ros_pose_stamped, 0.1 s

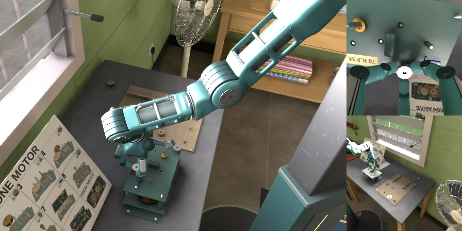R 173 417 96, 0 0 -100, -51 86 0, 27, tips 0 -22 151, 18 11 152, -19 11 151. Base. Camera -383 618 892, 63 -34 -70, -40 -91 9
pose: {position: {x: 0.1733, y: 0.4170, z: 0.0962}, orientation: {x: -0.263, y: 0.965, z: 0.000, w: 0.001}}
gripper: {position: 0.0267}
thumb: {thumb_x: 0.0000, thumb_y: -0.0219, thumb_z: 0.1513}
index: {index_x: 0.0185, index_y: 0.0107, index_z: 0.1517}
middle: {middle_x: -0.0187, middle_y: 0.0108, middle_z: 0.1510}
base: {forward: 0.0000, left: 0.0000, turn_left: 0.000}

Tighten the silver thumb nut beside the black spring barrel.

pose: {position: {x: 0.1733, y: 0.4173, z: 0.0959}, orientation: {x: -0.263, y: 0.965, z: 0.001, w: 0.001}}
gripper: {position: 0.0308}
thumb: {thumb_x: 0.0000, thumb_y: -0.0234, thumb_z: 0.1523}
index: {index_x: 0.0200, index_y: 0.0117, index_z: 0.1517}
middle: {middle_x: -0.0203, middle_y: 0.0118, middle_z: 0.1520}
